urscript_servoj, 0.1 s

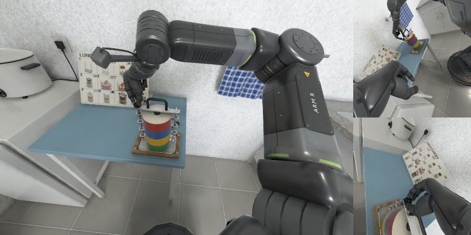R joints 136 41 -104 109 89 -72 59, 504 -122 1041, -1 -1 -100, 98 18 -1, 12, tips 15 33 124, 24 60 125, 6 61 126, -10 40 66, -21 39 59. L joints 134 74 -90 94 132 -96 -41, 393 337 1102, 0 -1 -100, -25 97 -1, 5, tips 15 -32 124, 15 -62 126, 6 -43 74, -10 -40 66, -22 -39 59. Torso joints 192. Base. Head -31 35. Camera 143 -46 1282, 61 -43 -67, -52 -85 8
servoj([2.3674, 0.7128, -1.8101, 1.9062, 1.5463, -1.2536, 1.0384]) # right
rq_move(222) # right
set_thumb([0.015, 0.033, 0.124]) # right
set_index([0.024, 0.060, 0.125]) # right
set_middle([0.006, 0.061, 0.126]) # right
set_ring([-0.010, 0.040, 0.066]) # right
set_little([-0.021, 0.039, 0.059]) # right
servoj([2.3459, 1.2836, -1.5786, 1.6464, 2.3106, -1.6745, -0.7081]) # left
rq_move(241) # left
set_thumb([0.015, -0.032, 0.124]) # left
set_index([0.015, -0.062, 0.126]) # left
set_middle([0.006, -0.043, 0.074]) # left
set_ring([-0.010, -0.040, 0.066]) # left
set_little([-0.022, -0.039, 0.059]) # left
set_torso([0.192])
set_base([0.000, 0.000, 0.0000])
set_head([-0.5482, 0.6043])

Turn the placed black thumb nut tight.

servoj([2.2443, 0.8075, -1.6954, 1.8322, 1.7367, -1.1276, 0.4184]) # right
set_index([0.023, 0.060, 0.125]) # right
set_middle([0.006, 0.060, 0.126]) # right
set_ring([-0.010, 0.041, 0.066]) # right
set_little([-0.022, 0.040, 0.059]) # right
rq_move(240) # left
set_middle([0.006, -0.044, 0.074]) # left
set_ring([-0.010, -0.040, 0.067]) # left
set_little([-0.021, -0.039, 0.060]) # left
set_base([0.000, 0.000, -0.0002])
